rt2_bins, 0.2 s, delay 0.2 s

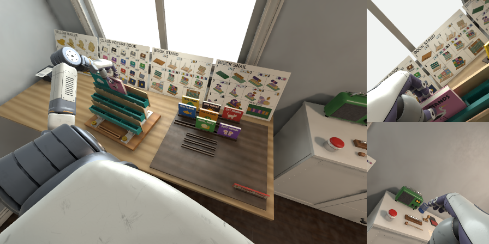R 501 -405 379, 53 0 -85, 85 0 53, 96, tips 15 -12 123, 21 106 124, 4 106 125, -13 107 122, -28 104 102. L 408 704 286, 18 2 -98, -97 -13 -18, 7, tips 14 -34 124, 23 -56 125, 6 -56 125, -10 -43 56, -22 -42 51. Base. Head 37 52. Camera 110 44 753, 49 36 -79, 60 -80 0

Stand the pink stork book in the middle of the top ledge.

0 128 128 128 128 128 128 0 128 128 128 128 128 128 128 128 128 128 128 128 128 128 128 127 127 128 128 128 128 231 127 138 130 129 122 130 128 122 130 128 128 128 128 128 128 128 128 128 128 128
